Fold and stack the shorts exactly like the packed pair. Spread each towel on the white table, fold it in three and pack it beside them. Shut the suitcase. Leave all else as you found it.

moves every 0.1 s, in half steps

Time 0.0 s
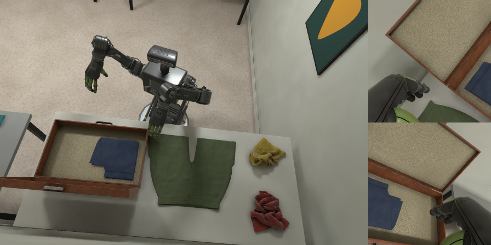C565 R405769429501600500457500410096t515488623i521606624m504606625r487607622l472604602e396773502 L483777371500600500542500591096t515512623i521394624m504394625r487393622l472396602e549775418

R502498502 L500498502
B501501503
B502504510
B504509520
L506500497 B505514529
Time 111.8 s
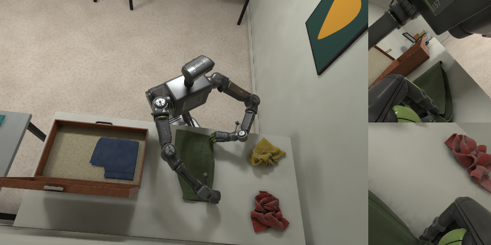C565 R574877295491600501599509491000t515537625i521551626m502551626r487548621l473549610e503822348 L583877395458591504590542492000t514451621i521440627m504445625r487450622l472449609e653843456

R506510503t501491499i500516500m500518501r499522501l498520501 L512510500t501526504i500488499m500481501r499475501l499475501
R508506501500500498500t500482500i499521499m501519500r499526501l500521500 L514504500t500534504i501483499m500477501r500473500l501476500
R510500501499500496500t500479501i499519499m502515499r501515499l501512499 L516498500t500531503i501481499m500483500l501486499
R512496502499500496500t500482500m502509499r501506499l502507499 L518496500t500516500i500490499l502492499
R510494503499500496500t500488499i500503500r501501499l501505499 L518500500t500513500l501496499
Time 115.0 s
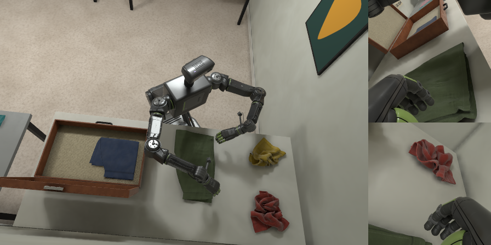C565 R568851307500600499588500453040t515519624i521574625m504574625r487575622l472576609e479805349 L595857389485599499595515526049t515485624i521422625m504421625r487421622l472419609e657825459

R459452542502534500500e452454519 L502454484502472484500
R457456542500534500500 L500456482504472483500
R455458542500536500500 L497456480504470483500
R454462545500536500500 L495458478504470483500
R454462547500536500500 L495460476503468490500e490454487
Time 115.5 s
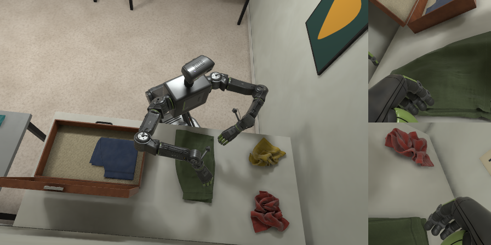C565 R556840318500600499569499427040t515519624i521574625m504574625r487575622l472576609e466795355 L595846383500600500585500552049t515485624i521422625m504421625r487421622l472419609e656813456

R454464547502536500500 L497462476502466498500
R454466547502534500500e471474522 L499462474500464500500
R454468547500534502500 L496464472498464500500
R456472546500534502500 L496468470500466500500
R456476546502532500500 L498470470500468500500
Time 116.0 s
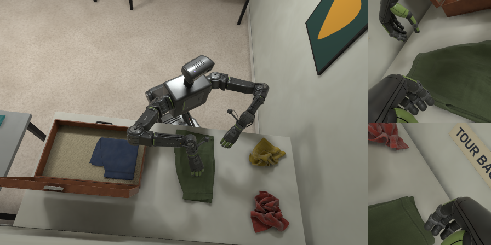C565 R543833331500600499541499409040t515519624i521574625m504574625r487575622l472576609e457789360 L595836375500600501564499577049t515485624i521422625m504421625r487421622l472419609e653804453

R456480544502530500500 L496472470500470500500
R457482542500530502500 L496474470500470500500
R461486540500528502500e486484516 L496476470500472498500
R463488537500526500500e486484518 L498478472498474498500
R465492537500524500500 L497482474498476500500
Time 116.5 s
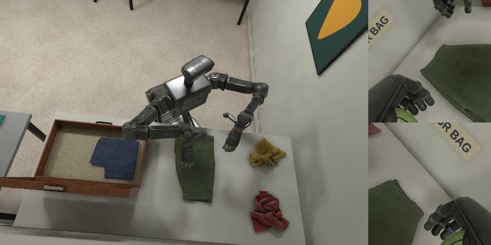C565 R532829341501600499516499401040t515519624i521574625m504574625r487575622l472576609e452785365 L594830366500600501541499591049t515485624i521422625m504421625r487421622l472419609e649797448

R470496532502520502500 L497484478500480500500
R482496519502512502500 L498490488500488500500
L500496498
hold
hold
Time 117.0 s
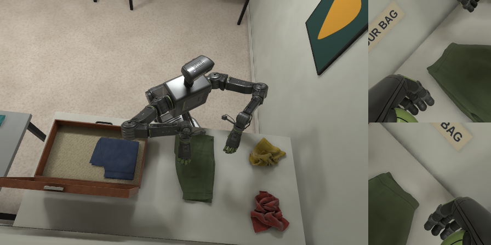C565 R529829344500600500508500400040t515519624i521574625m504574625r487575622l472576609e450785366 L593829364500600501534499594049t515485624i521422625m504421625r487421622l472419609e646795446

hold
hold
hold
L503498504
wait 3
Li500498500
Lt500506501i500492502m500496501r500498500
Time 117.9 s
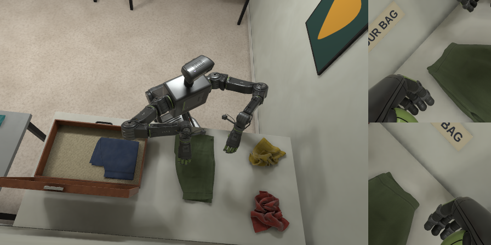C565 R529829344500600500508500400040t515519624i521574625m504574625r487575622l472576609e450785366 L594829364500600501534499594050t515486624i521420625m504421625r487421622l472419609e647795447

Lt500516501i500482501m500487501r500491501l500495500
Lt500522500i500481500m500478501r500481501l500490499
Lt501520497i500483497m500478499r500478500l500482495
Lr500485499l500483494
Lr500491498
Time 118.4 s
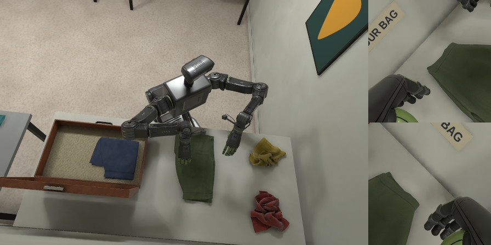C565 R529829344500600500508500400040t515519624i521574625m504574625r487575622l472576609e450785366 L594829364500600501534499594096t515511623i521399626m503395625r487397622l472399604e647795447

Lt500502500l500495497
hold
hold
R501496504 L500496502l500500501e498490502
R501486504e500486500 L500486502l500501501e498480502
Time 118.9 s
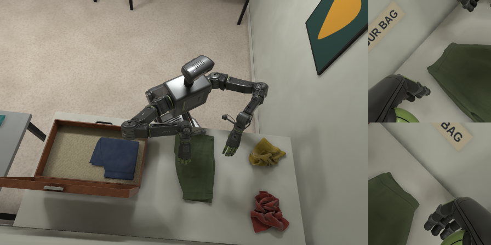C565 R529829344500600500508500400040t515519624i521574625m504574625r487575622l472576609e450785366 L594828364500600501534499594096t515513623i521399626m503394625r487393621l472396602e647794447

R500468502e500470500 L500468502l499500500e500468500
R500454502e500458500 L498454502l500499500e500460498
R500448502e500456500 L498448502e498454498
R500448502e500456502 L500450502e498456500
R501454504e500460500 L501456504e500460500
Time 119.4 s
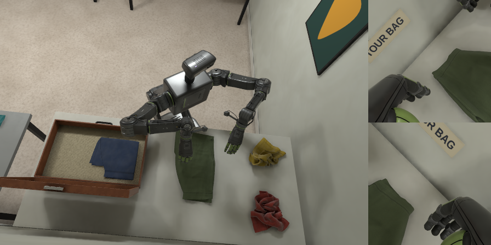C565 R529816344500600500508500400040t515519624i521574625m504574625r487575622l472576609e450774367 L594816364500600501534499594096t515513623i521399626m503394625r487393621l472396602e646783447

R501468504e500464498 L501468504e502466500
Re500478498 Le502480500
hold
hold
hold
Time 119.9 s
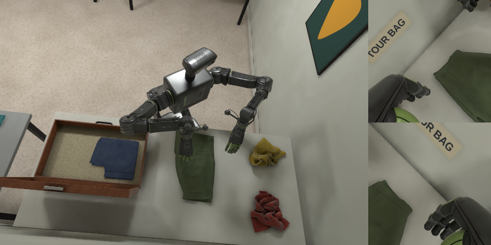C565 R529814344500600500508500400040t515519624i521574625m504574625r487575622l472576609e450769366 L594814364500600501534499594096t515513623i521399626m503394625r487393621l472396602e646778447

hold
hold
R500496502 L500496502 B500503493
B499508481
B499514467
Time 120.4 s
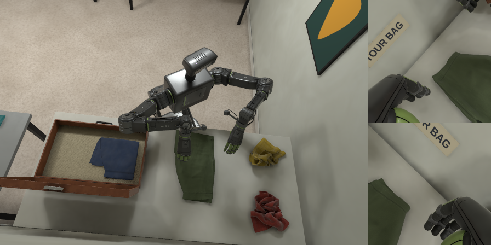C565 R526814345500600501505501400040t515519624i521574625m504574625r487575622l472576609e449769369 L591813362500600501538499593096t515513623i521399626m503394625r487393621l472396602e647778445

B498519456
R503496506498500500500 B498524445
B498527437
B498530430
B498531427
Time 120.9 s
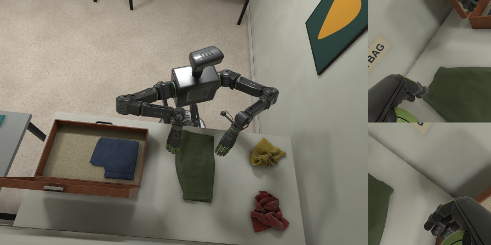C565 R511814357500600500482500402040t515519624i521574625m504574625r487575622l472576609e442769396 L579813359500600501558499582096t515513623i521399626m503394625r487393621l472396602e652778427

B499532425
B499531427
B498530430
B498527436
B498524444
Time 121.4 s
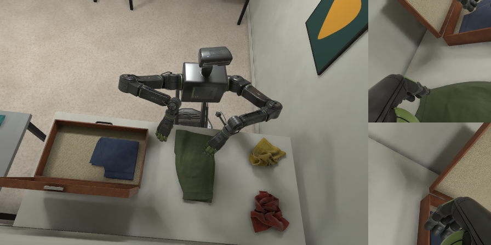C565 R498813373500600500456500410040t515519624i521574625m504574625r487575622l472576609e442769430 L564813357500600501577499564096t515513623i521399626m503394625r487393621l472396602e652778404

B499519455
B499514467
B499508480
hold
hold
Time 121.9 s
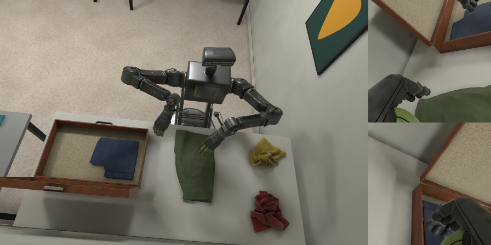C565 R495813379500600500449500414040t515519624i521574625m504574625r487575622l472576609e444769444 L559813358500600501582499557096t515513623i521399626m503394625r487393621l472396602e650778394

hold
hold
hold
R506500501500498500500t500499500i500501500m500502500r500502500l500502500 L504500501500498500500t500499500i500498499m501501500r500502500l500501500
R517514490500492498500t500489500i500511500m500511500r500511500l501511500 L510516501500490500500t500488502i500509500m501512500r500513500l500509505
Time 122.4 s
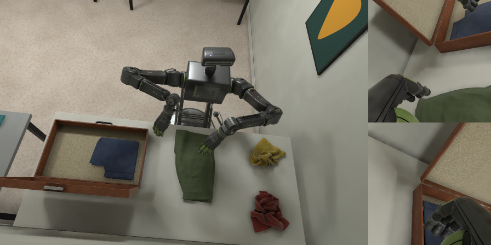C565 R495814379500600500450500413042t515518624i521575625m504576625r487576622l472578609e444769443 L559814358500600501581499558096t515511623i521400626m504395625r487395621l472397603e650778394

R531530478500484498500r500511500 L516534498500482500500t500487501m500512500r500513500
R541542472497480496500 L522548497500476500500t500486501i500508499m500512500r500513500
R546548470497476496500l500502500 L526554497500472500500t500489500i500507499m500511500r500506500l501509503
R550552467497474494500 L528558496498468500500i500503500m500504500r500505500l501507502
R550556467497472494500 L528562496498466500500i500503500m500504500r500504500l500502501
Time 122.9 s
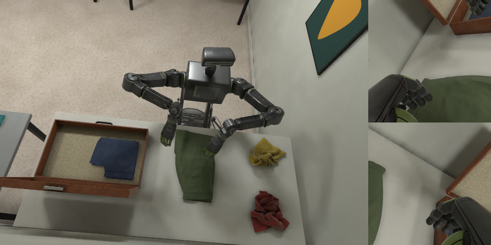C565 R507827370504600499470500405062t515508624i521585625m504585625r487586622l473588609e446773435 L565828356500600500564500577065t515492625i521412626m504412625r487412621l473411609e655781396

R550562469497472494500e513520462 L529564494500466500500t500490500i500505500m500503500l500502501e510512501
R550564469499470494500e517522459 L529564494500466500500t501480498i500511499m500506499
R551564471499470492500e515528460 L527562494500464500500t500497500i500502500m500502500
R549566473499472492500e513532462 L528562496500466500500t499509500i500496500m500499500
R543564476499474492500e513534464 L526560497500468500500
